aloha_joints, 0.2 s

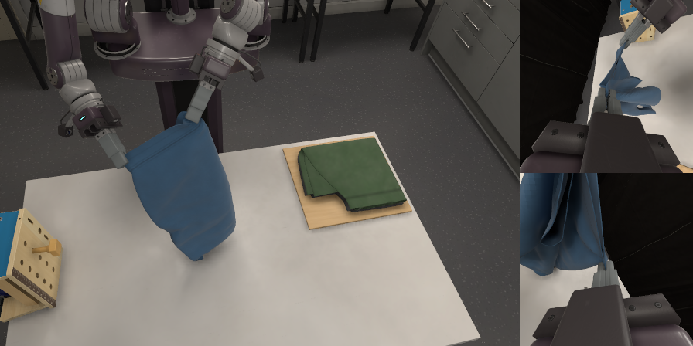R joints 14 12 21 122 -57 -45 -30, 520 -165 416, 77 42 -48, 63 -33 71, 3. L joints -13 -6 31 94 49 30 -123, 498 -2 514, 49 -50 -71, -82 0 -57, 7. Torso joints 824. Base. Camera 1116 -8 1139, -58 15 -80, 18 98 5
[-0.234, -0.104, 0.542, 1.640, 0.852, 0.524, -2.144, 0.07, 0.238, 0.215, 0.370, 2.123, -0.993, -0.782, -0.528, 0.04, 0.824, 0.000, 0.000, 0.000]

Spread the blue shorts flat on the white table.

[-0.233, -0.107, 0.546, 1.643, 0.855, 0.518, -2.150, 0.08, 0.218, 0.121, 0.390, 2.172, -0.829, -0.727, -0.726, 0.05, 0.826, 0.000, 0.000, 0.000]
